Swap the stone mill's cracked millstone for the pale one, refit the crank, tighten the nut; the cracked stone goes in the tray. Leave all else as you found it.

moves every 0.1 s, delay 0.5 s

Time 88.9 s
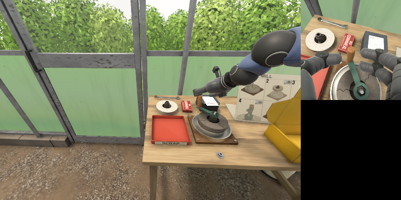C533 R571580391494568573599495512035t500470658i515528660m485528660e668496279 E507532

R497522511493501496500e484495523
R497523512493501496500
R498522511
R499521510498501499500
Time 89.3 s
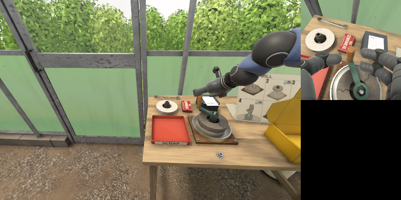C533 R571581392494568573599495512035t500470658i515528660m485528660e668497279 E507532

R500518508
R498513506
R498506502
hold
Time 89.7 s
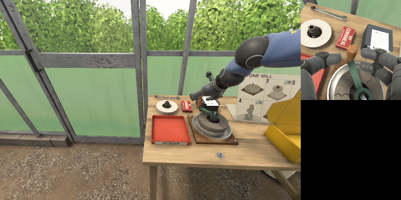C533 R570591396499576565599492512035t500470658i515528660m485528660e662495288 E507532

R499498499
hold
Rt500505500i500496500m500496500
Ri500495500m500495500
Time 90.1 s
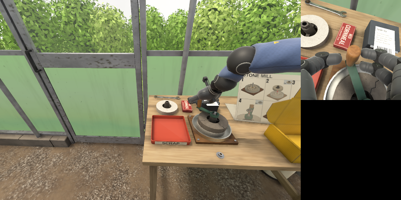C533 R570599400499577564599491511035t500470658i515528660m485528660e660498294 E507532

Rt500505500i500495500m500495500
Ri500495500m500495500
Rt500502500i500500499m500495500
Rt500502500i500501500m500495500
Rt500503500m500495500
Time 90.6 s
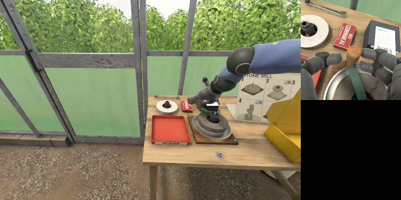C533 R570599400499576564599491511034t500471658i515527660m485528660e660499294 E507532

Rt500503500m500495500
Rt500501500m500500499
Rt500503498i500496499m500496498
Rt500508495i500492497m500493496
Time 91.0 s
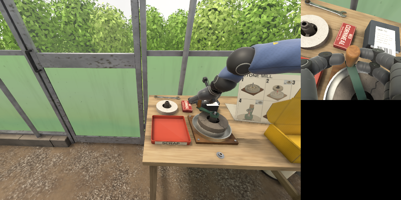C533 R570599400499576564599491511024t500476658i515523660m485522660e660499294 E507532

Rt500511493i500489495m500489494
R499497499501500500500t500510494i500492496m500489495
R499489498503500501500t500511495i500491496m500488495e509502490
R499479497506500503500e512501483
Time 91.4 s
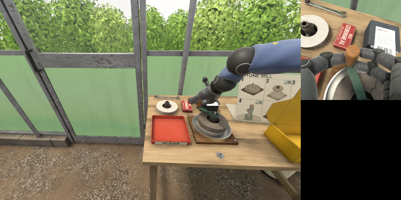C533 R570599400500576564599491511021t500478659i515524660m485519661e660499294 E507532

R499471498505500502500
R499468499503499501500
R498469501
R498475500t500509496i500493498m500489494
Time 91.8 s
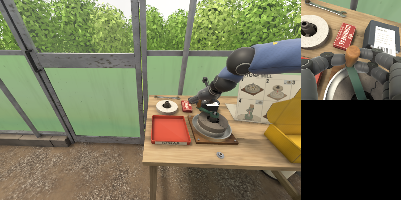C533 R570599400500576565599491511018t500479657i515521659m485518660e660499294 E507532

R498483500501500500500t500509495i500493497m500488493
Rt500510495m500487493
Rt500507497i500495498m500490494
Rm500489494
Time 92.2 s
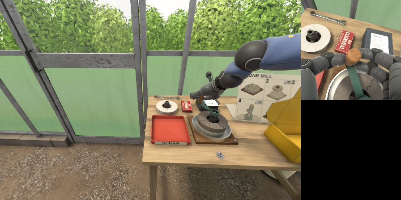C533 R570588399497572570599493511017t500480658i515520659m485519661e663497288 E507532

R499498497t500509495i500493497m500487492
R502497490t500510495e506501491
R506495480t500511495i500492497m500486492e512503482
R512492468500499500500e520508470
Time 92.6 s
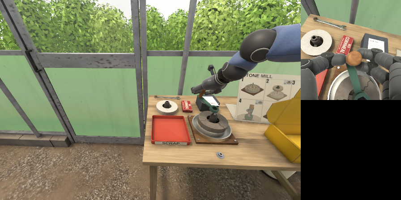C533 R571582400497571570599494511017t500480658i515520659m485519661e663495286 E507532

R516490459e527513460
R521491455499498500500e530519453
R526496453e533526448
R533500457499498500500t500511495i500488496m500498501e534536444
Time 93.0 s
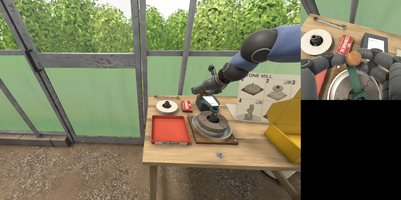C533 R571582398497571570599493511017t500480658i515520659m485518661e664495284 E507532

R536499463500498500500t500508497i500488496m500499502e534544441
R537504468i500487495m500499502e530550444
R538511473499499500500t500507498i500486494m500497500e525555447
R536522481499498500500t500508497e520558453
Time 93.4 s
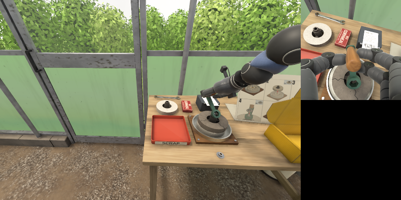C533 R578578382495571570599494513011t500481658i515521660m485508655e674498268 E507532

R533532488i500485493m500497499e515556460
R531538493500499499500t500508497
R531540494i500484493m500498500
R529539493
